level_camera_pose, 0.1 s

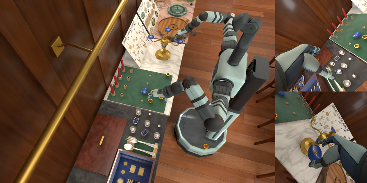R 341 1131 1298, -1 100 0, -99 -1 12, 66, tips 12 -1 105, 20 78 106, 5 79 105, -9 34 55. L 102 989 612, 0 100 0, 93 0 -36, 81, tips 13 10 103, 18 -89 104, 3 -89 105, -11 -90 102. Base. Camera 1344, -2 83 56, 100 2 0
R585783575499600500401499512066t500500500i500500500m500500500r500500500 L525747403500600500593500464081t500500500i500500500m500500500r500500500 B500500500

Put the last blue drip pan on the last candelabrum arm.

R582780569499600500401499510066
